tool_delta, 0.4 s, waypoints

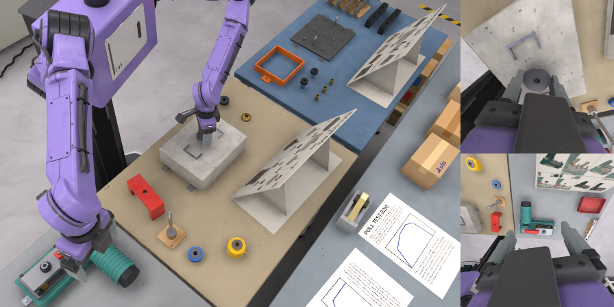R -204 810 300, 0 100 0, -40 0 -92, 94. L 5 1136 852, 0 100 0, 28 0 -96, 54. Base. Camera 1237, 7 82 56, 100 -8 0

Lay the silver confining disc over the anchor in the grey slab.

R500500500 L500500503500500500490 B500500500
